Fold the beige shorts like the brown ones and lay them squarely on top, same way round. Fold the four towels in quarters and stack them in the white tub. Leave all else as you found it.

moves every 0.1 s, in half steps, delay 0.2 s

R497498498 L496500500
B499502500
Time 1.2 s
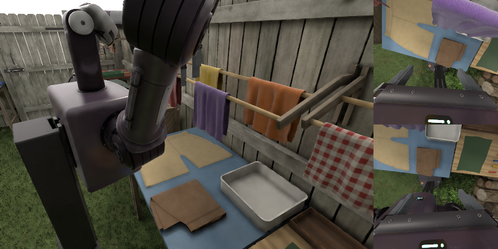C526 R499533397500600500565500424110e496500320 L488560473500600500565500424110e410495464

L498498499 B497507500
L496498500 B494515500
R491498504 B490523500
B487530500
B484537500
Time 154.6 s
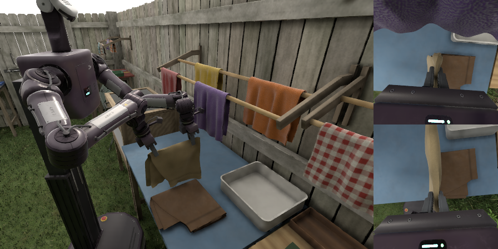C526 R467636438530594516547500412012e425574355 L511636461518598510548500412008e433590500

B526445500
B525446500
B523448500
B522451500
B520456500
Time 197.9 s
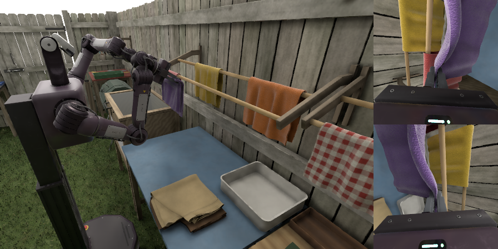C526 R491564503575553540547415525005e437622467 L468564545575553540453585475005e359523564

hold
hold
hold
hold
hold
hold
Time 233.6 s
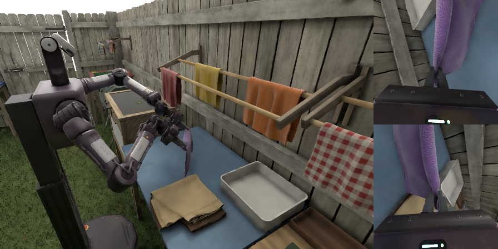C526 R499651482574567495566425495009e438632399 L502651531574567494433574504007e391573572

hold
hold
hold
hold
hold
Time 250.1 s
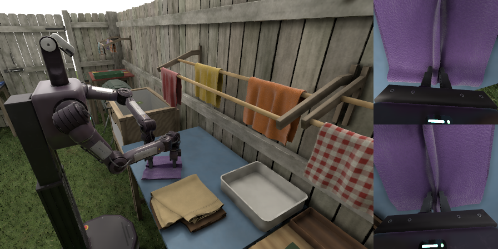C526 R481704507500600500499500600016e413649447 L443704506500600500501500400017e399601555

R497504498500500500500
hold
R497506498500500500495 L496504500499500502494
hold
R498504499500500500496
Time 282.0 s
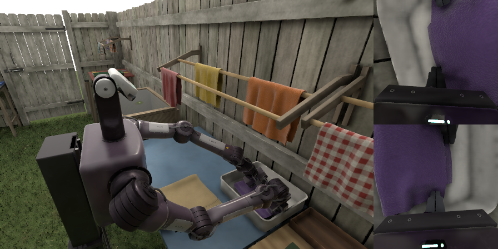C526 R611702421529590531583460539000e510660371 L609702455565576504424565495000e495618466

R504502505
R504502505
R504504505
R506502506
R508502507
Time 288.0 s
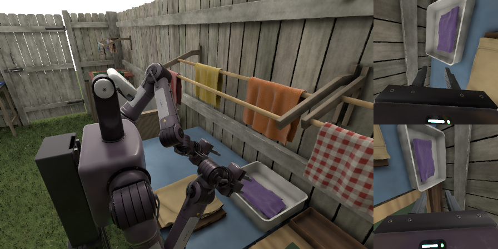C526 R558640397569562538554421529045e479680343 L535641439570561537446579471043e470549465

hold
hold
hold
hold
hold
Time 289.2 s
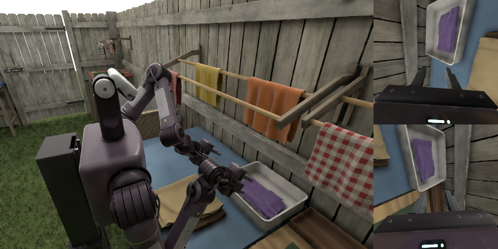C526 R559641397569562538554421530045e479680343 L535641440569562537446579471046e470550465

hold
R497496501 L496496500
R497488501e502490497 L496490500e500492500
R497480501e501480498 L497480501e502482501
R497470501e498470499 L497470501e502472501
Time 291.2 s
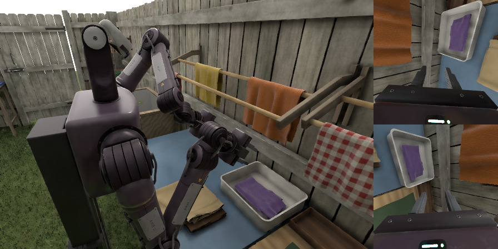C526 R559604397569562538554421530045e481644344 L536605440569562537446579471046e469514466

R497456501e499458502 L497456501e502460501
R497456501e499458502 L496454500e502458501
R497456501e500458500 L496456500e502460501
R497454501e502458501 L497456501e502458501
R497456501e499458502 L497456501e502458501
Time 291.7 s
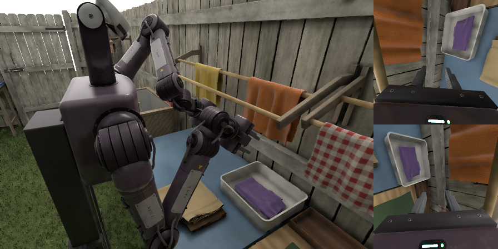C526 R559593397569562538554421530045e481632343 L536593440569562537446579471046e469502466

R497460501e496458500 L497458501e503460499
R496466500e491460495 L497466501e507464497
R496474500e491468495 L497476501e509472496
R497484501e495482497 L497484498e505484499
Re502494501
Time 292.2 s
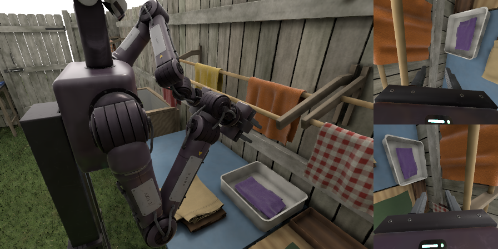C526 R559583397569562538554421530045e479621342 L536583440569562537446579471046e470492465

hold
hold
hold
hold
R496486500502500497500 L497486501502500497500e491492495
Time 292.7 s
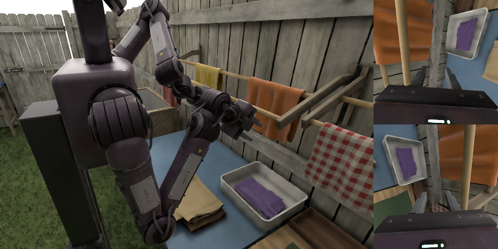C526 R559582397569562538554422530045e479621342 L536583440569562537446579471046e470491465

R497476501503500495500 L497476501503500495500e483484490
R498466503504500493500e546490474 L497472501501500494500e481482489
R497466505502500492500e588470422 L497474501501500494500e481482489
R497470501502500492500e619446398 L499470502504500493500e477480484
R500464500505500491500e630422407 L500460500505500491500e468474476
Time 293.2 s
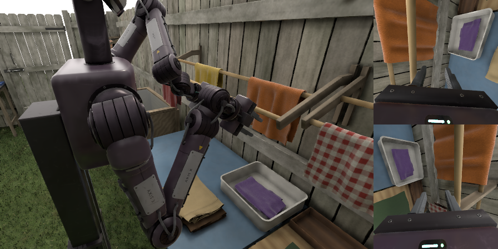C526 R559576398572558539550418528045e489618334 L536577440572558538449582472046e466487462

R500454500506500490500e621408432 L500450500506500490500e461472472
R499450502507502488500e598408456 L499448502507500488500e468478479
R498450503507502488500e577416471 L500448504508500486500e477486488
R497450505507500488500e559426484 L499450506506500485500e482490492
R499454506507500488500e545438492 L501454505505500487500e485492491
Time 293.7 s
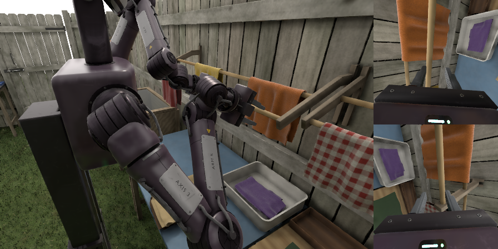C526 R560565398578548542542412523045e519594316 L537565440577548542458588477046e457480456

R501458505508500486500e533450496 L501458505507498488500
R504460505506500490500e525466505 L504462505506498490500
R508464507e518490525 L510464506502500497500
R513468513498500503500e512510542 L518468513498500503500
R524470521497500505500e509520559 L526470523497500505500
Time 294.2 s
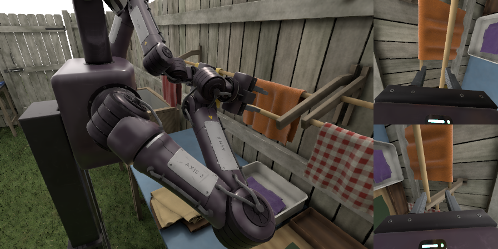C526 R562554399581538544533407518045e527582316 L539554441581539544466592481046e453478456

R536470526497500505500e508524570 L535472528497500505500
R542474527497500505500e502530578 L540476526497500505500e511516544
R543478526497500505500e500526579 L543478526497500505500e515518541
R540482523497500505500e502512567 L540482523497500505500e510512529
R534484520496500507500 L534484520496500507500e508510521
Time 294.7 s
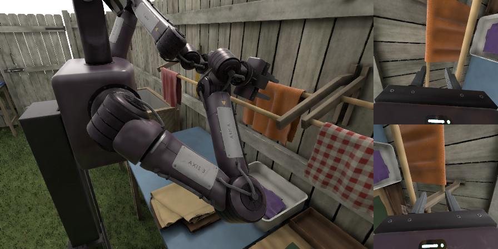C526 R572547405579544543539410521045e529588334 L550547448579544543461590479046e453480466

R528486516494500510500 L529488517494500510500e509510520
R526490515492500514500 L526492515492502514500e511510521
R526492515491500515500e506486548 L524494514491502515500e513512517
R523494516493500517500e501492554 L526496515490500517500e516512512
R523496516493500517500e502490552 L523496516490500517500e518512506
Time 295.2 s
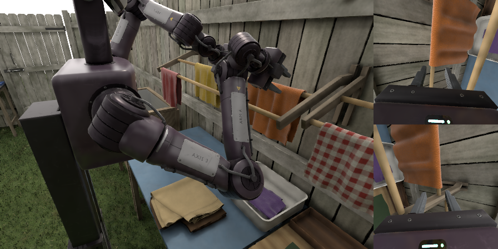C526 R582544410573556539549417527045e532584346 L559545452573555539451583474046e455483471

R522496513491500515500e500488551 L522494513491500515500
R521496512491500515500e493494559 L521496512491500515500
R519496511491500515500e484500567 L519498511491500515500
R519498511491500515500e479500571 L519500511491500515500
R514500511492500514500e480496565 L514500511492500514500
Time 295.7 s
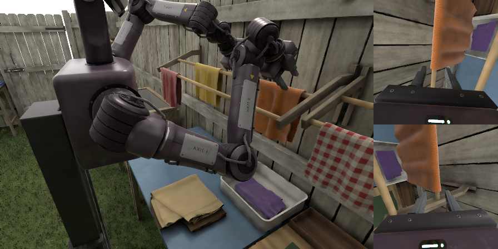C526 R589544414563570534561428534045e531582361 L566544456563570534439572466046e459485471

R508500507496500507500e487498537 L506498506495500509500
R499498502
hold
hold
hold
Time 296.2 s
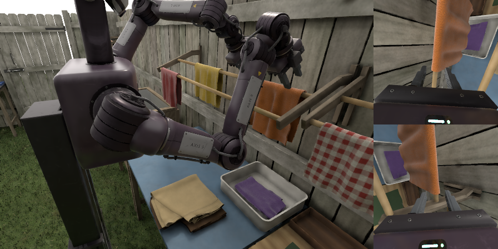C526 R591544415558575531566434536045e528581369 L568544458558576531434566464046e461486470

R504512505 L506512506
R514526511 L514526511
R517530515499500502500 L519532511
R515530514 L518530508502500501500
R513528510 L514528508
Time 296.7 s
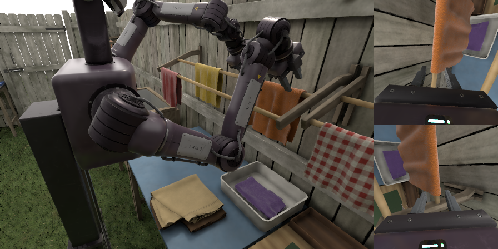C526 R594549417558575531566434536045e527583369 L571549459558576531434565464046e464488471

R511526509 L510526506
R508520507 L509520505
R508514507 L507514504
R509512505 L507512504
R507514504 L508514507
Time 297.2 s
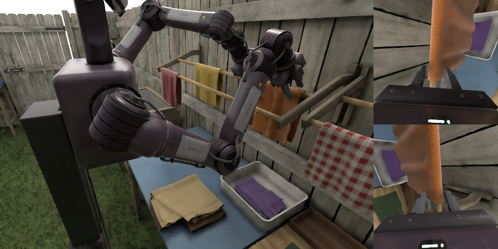C526 R598555420558575531566434536045e525586370 L575555461557575532434566464046e468492471

R507514504 L508514507
R506512506 L506512506
R499506502 L499508502
R494504499 L494504499
R490502497 L491502495
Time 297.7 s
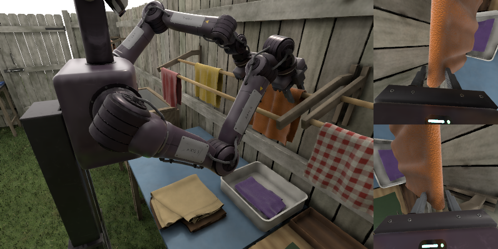C526 R600559421558576531566434536045e524588370 L578559463557576532433566464046e470494472

R491502495 L491502495
R493498496 L490500497
R493496496 L492496498
R490494497 L492494498
R490494497 L490492497
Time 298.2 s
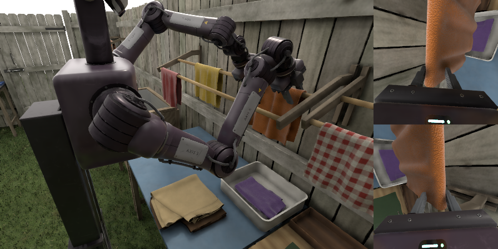C526 R599559421558575531566434536046e523588369 L577560462557575532434566464046e470493472

R491492495 L489492496
R491492495 L491492495
L493494496
hold
hold
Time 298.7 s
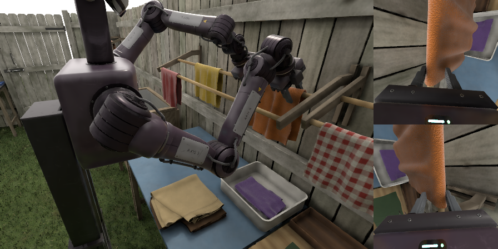C526 R598558420558575531566434536046e524588369 L576558462557575532434566464046e469493472

hold
hold
hold
hold
hold
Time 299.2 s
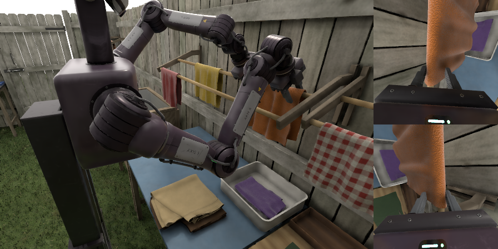C526 R598558420558575531566434536046e524588369 L576558462557575532434566464046e469493472

hold
hold
hold
hold
hold
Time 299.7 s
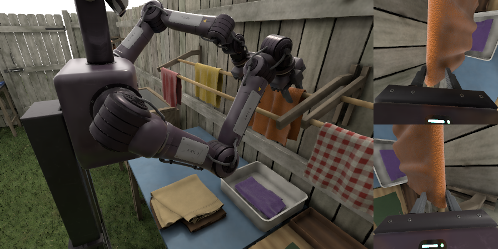C526 R598558420558575531566434536046e524588369 L576558462557575532434566464046e469493472

hold
hold
hold
hold
hold
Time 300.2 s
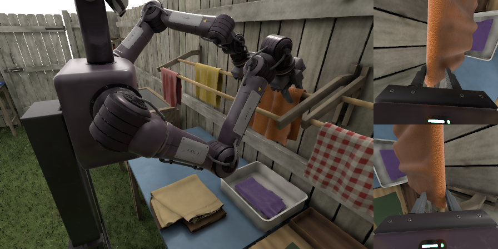C526 R598558420558575531566434536046e524588369 L576558462557575532434566464046e469493472

R492496498 L494498499
R492494498502500501497 L494496499500500500497
R497492498 L497494498
R500492500 L500492500
R502492501500500500497 L503490502
R503492502 L502492504500500500497
R502494504500500500497 L501496503500500500497e505500491
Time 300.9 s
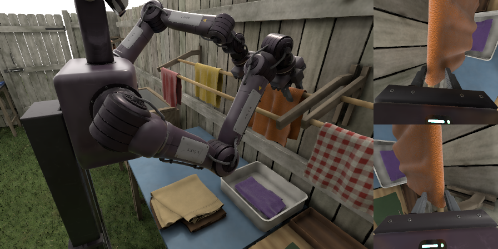C526 R598557420558575532566434536041e524587370 L576557462557576532433566464043e469493472

R501496503 L501496503
R499496502498500499497 L499494502501500498497
hold
R498496499500500500497 L497498501500500500497
hold
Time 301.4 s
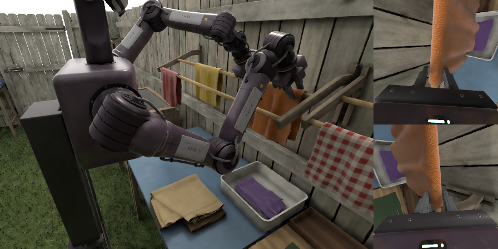C526 R600556421558576531566435536034e525586370 L577556462558575532434566465037e469492471

R497498501500500500497 L498500499500500500497
hold
R496498500500500500497 L496498500498500499497
hold
R496498500500500500497 L497496501500500500497
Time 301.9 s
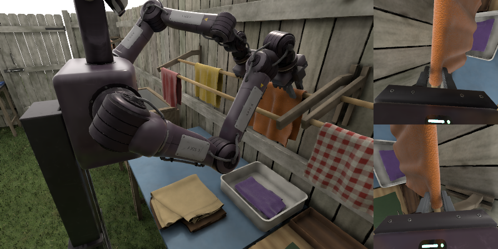C526 R600556421557576531567435536026e525586371 L577556462558575532434566464028e469492471

hold
R497498498500500500497 L496498500500500500497
R497496498 L496496500
R494494499500500500497 L496494500501500498497
L494494499
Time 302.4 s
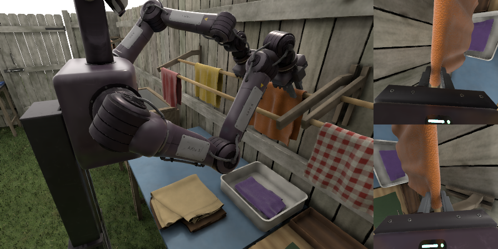C526 R600556421557576531567435536024e525586371 L577556462557576531433565464024e469492471

R492492498 L492492498500500500497
L492490498
R490490497501500498497 L492490498501500498497
L490490497
R491490495501500498497 L490488497
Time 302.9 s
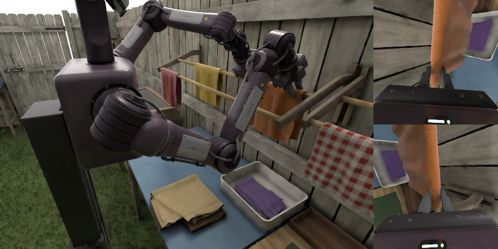C526 R599556421557576531567435536024e525586370 L577556462557576531433565464023e469492471

R493492496500500500497 L492490498
R494496499500500500497 L494494499500500500497
R497498501500500500497 L497500501500500500497
R500498500500500500497 L500500500500500500497
R497496498500500500497 L497498498500500500497
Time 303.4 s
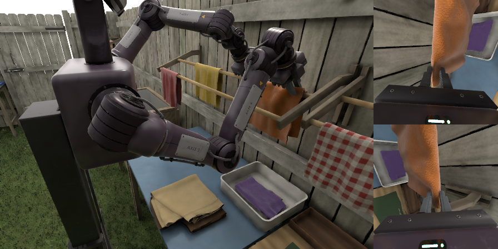C526 R598554420557576531566434536018e525585370 L575554461558575531434566464018e468491471

R494496499500500500497 L496496500
R496496500500500500497 L496496500500500500497
R497496498500500500497
R494496499 L494496499500500500497
R494496499500500500497
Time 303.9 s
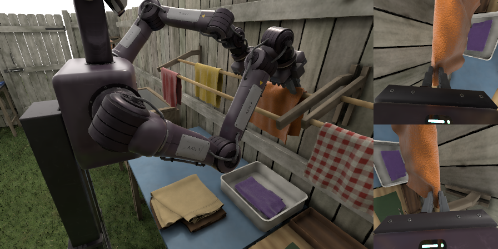C526 R598553420557576531567435536012e525585370 L575553461558576531434566464013e468491471

R492494498 L495496497500500500497
R493492496 L493494496
R493492496 L490494497
R491492495500500500497 L490494497500500500497
R490492497 L490494497
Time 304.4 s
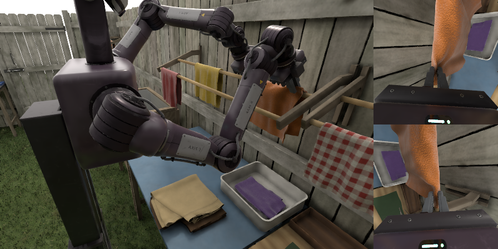C526 R597552419557576531567435536011e526584370 L575552461558575532434566464008e467490471

R492494498 L490494497
R494494499 L494494499
hold
L496498500500500500507
L496498500
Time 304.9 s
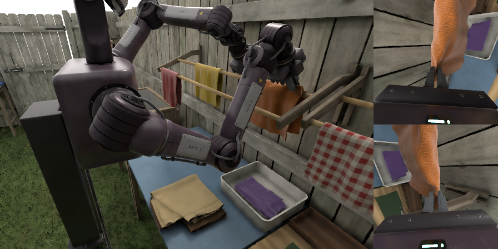C526 R596551419557576531567435536009e526584370 L573551460558575532434566464006e466490471

hold
hold
hold
hold
hold
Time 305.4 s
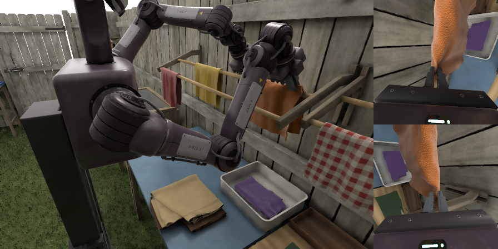C526 R596551419557576531567435536009e526584370 L573551460557576532434566464006e466490471

hold
hold
hold
hold
hold
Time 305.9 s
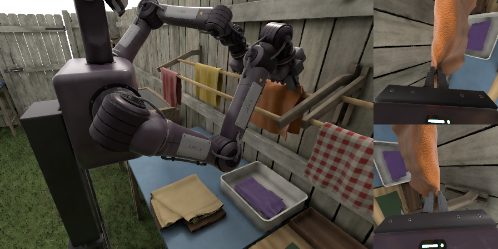C526 R596551419557576531567435536009e526584370 L573551460557576532434566464006e466490471

hold
hold
hold
hold
hold
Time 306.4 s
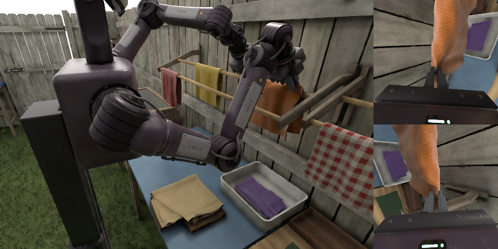C526 R596551419557576531567435536009e526584370 L573551460557576532434566464006e466490471

hold
R497482498504500493496 L497482498504500493492
R495466497505500487500 L495466497507500488500
R490460497507502483500 L490458497509500485500
R490458497509502485500 L489460496509500485500
R490460497509500485500 L489460496507500483497e483488493
